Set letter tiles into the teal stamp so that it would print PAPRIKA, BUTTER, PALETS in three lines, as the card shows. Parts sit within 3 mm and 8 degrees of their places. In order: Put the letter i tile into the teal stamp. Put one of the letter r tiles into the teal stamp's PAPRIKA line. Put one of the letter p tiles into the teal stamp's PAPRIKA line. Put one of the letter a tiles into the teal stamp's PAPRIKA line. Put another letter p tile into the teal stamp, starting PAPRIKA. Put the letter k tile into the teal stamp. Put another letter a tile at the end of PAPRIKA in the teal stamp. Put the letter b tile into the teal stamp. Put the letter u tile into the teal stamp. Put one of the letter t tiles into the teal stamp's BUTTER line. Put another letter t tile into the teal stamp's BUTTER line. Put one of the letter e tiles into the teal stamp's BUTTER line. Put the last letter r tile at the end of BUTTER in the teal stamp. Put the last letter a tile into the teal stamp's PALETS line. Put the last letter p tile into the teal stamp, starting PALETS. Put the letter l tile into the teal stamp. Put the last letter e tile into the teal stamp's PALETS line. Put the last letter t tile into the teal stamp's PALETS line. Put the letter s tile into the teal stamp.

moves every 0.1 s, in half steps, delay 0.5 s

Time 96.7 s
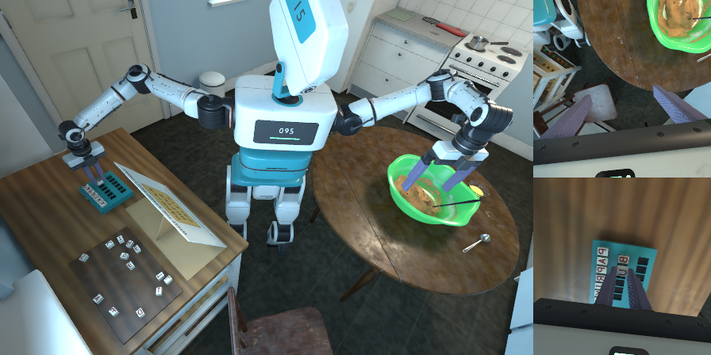C549 R351738426500600499562500578022e402641473 L641649376500600500600500507128e656600447

R500508500
hold
hold
R500502500
hold
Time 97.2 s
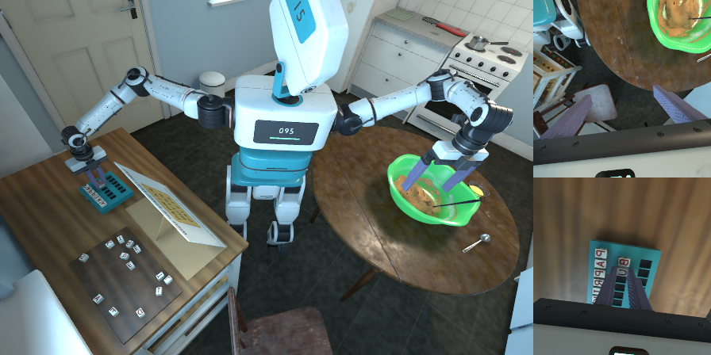C549 R351744426500600499562500578022e401643471 L641649376500600500600500507128e656600447

hold
hold
R500500500
hold
hold
hold
R500500500500500500510
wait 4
R500492500
R500476500
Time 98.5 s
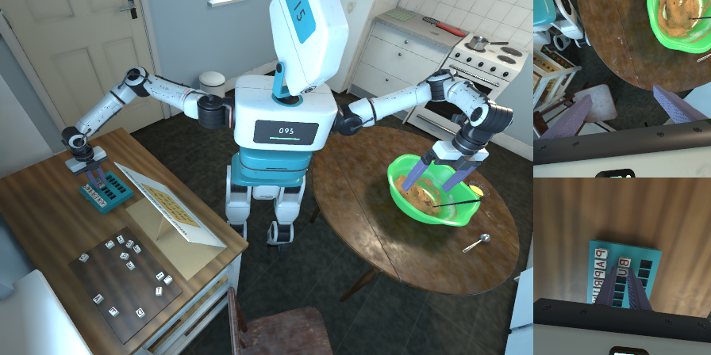C549 R351744426500600499562500578023e401643471 L641649376500600500600500508128e656600447

R508470491500492500500
R521472473500478500500
R540480447500456500500
R557486422500432500500e489496479
R568492405500420500500e486504470
R571496403500418500500e481502458
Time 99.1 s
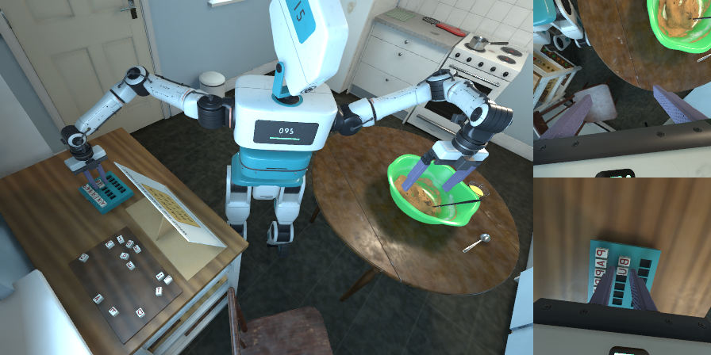C549 R351742426500600499562500578032e401642471 L641648376500600500600500507128e656600447

R574498407500416500500e479504450
R575500408500416500500e481502446
R575500408499418497500e480506436
R577500409501418498500e482508430
R579500410498418499500
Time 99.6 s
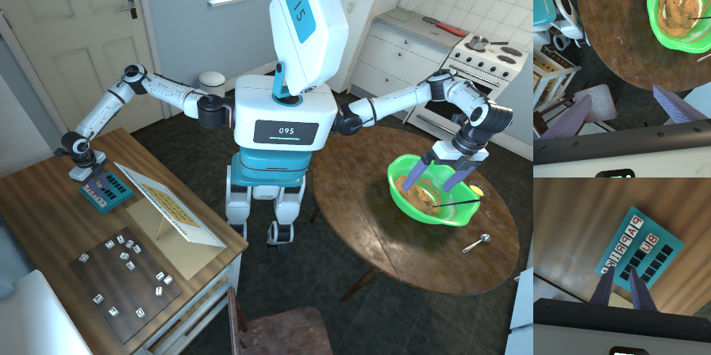C549 R363737409500600500518500598032e399640468 L641649376500600500600500507128e656600447

R581500414498418499500
R582500416500418500500
R585500416500418500500
R586500417498418499500
R587500420498418499500
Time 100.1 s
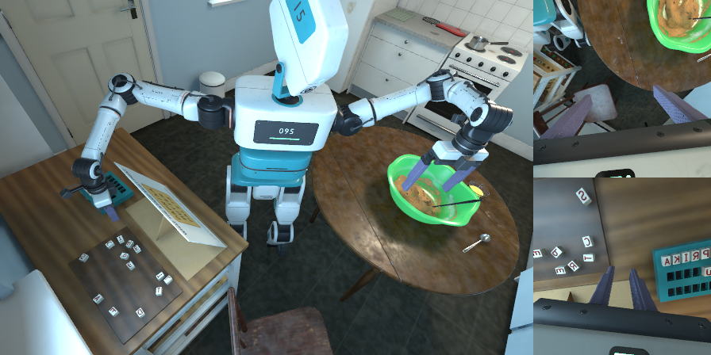C549 R384737383500600501441499581032e394641451 L641649376500600500600500508128e656600447

R589502421500418500500
R589508421500418500500e525504398
R583512426498422499500
R576512434498430499500
R560516452500446500500
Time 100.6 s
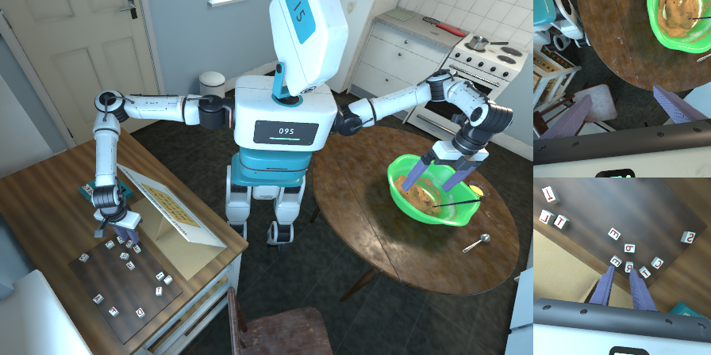C549 R407737359500600501401500514032e392643427 L641649376500600500600500507128e656600447

R539514467500464500500
R519508484498482499500
R509502494498494499500
hold
R500500500
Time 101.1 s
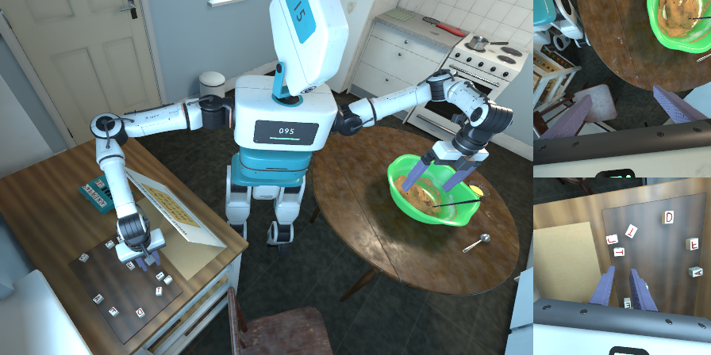C549 R430739338499600501418500442032e400645401 L641649376500600500600500507128e656600447

hold
R500510500
R500524500
R498528499
R497524501500500500478
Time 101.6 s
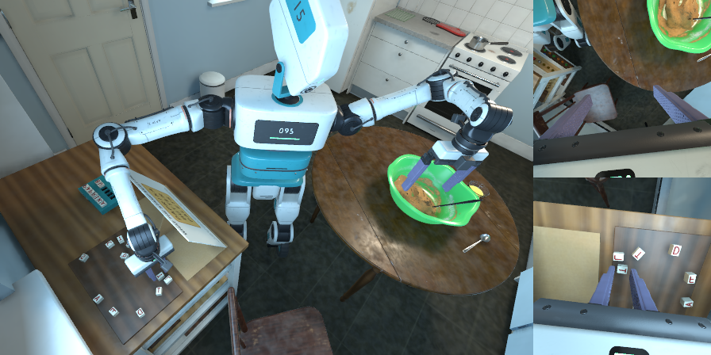C549 R436741334499600501430500429032e403646395 L641649376500600500600500507128e656600447

R500516500
R500510500
hold
hold
hold
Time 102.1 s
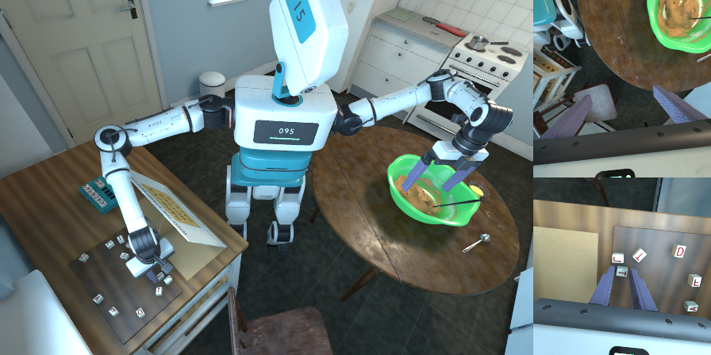C549 R435746334499600501430500429032e404647394 L641649376500600500600500508128e656600447

hold
R499478502
R496454502
R484450511
R467462527
R438474544501498498500
R413482557
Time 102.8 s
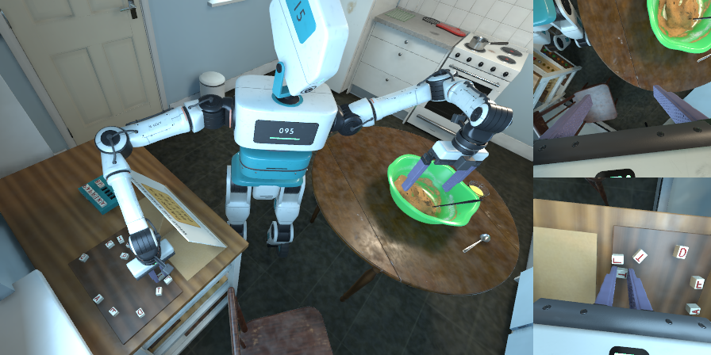C549 R435747333499600500430500429022e404648394 L641649376500600500600500507128e656600447

R400490563500498500500
R399496562502496501500
R396498558502496501500
R393500556
R393500556500498500500
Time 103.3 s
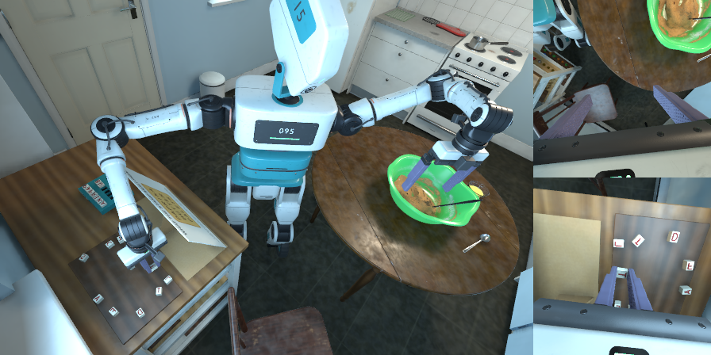C549 R427737339500600500430500429022e398645404 L641649375500600500600500508128e656600447

R394500557500496500500
R396500558e499500551 Le500500500
R400500563502496501500e501504548
R408500570
R415502577501498503500
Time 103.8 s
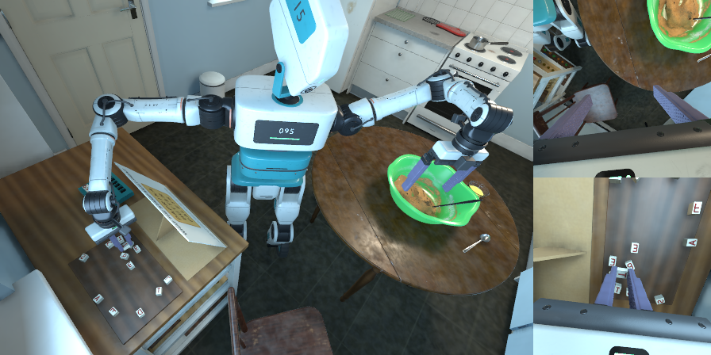C549 R399735356500600500432500427022e392642427 L641649376500600500600500508128e656600447

R425502588499498502500
R438502598500496500500
R453502612e515498575
R467506623502498501500e521500584
R482508621e526496580
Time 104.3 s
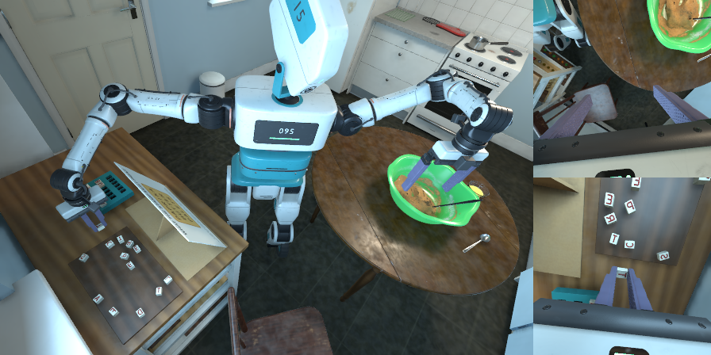C549 R371735374500600501434501425022e392642441 L641649376500600500600500507128e656600447

R490510611502498501500e529494572
R496508582500498500500
R501506552501498498500
R500504526
hold
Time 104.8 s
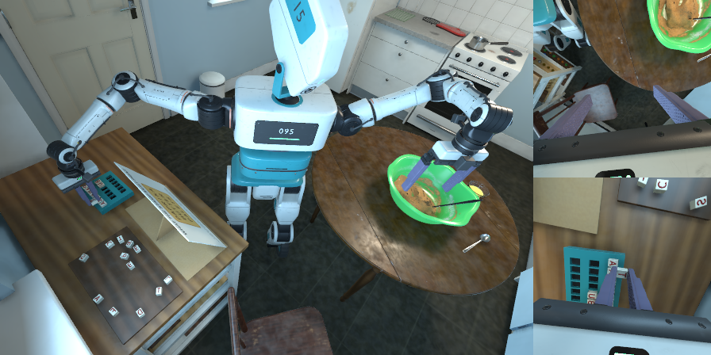C549 R356736403500600500436500423022e396641460 L641648376500600500600500507128e656600447

hold
hold
R498512499
R498522499
R501524498
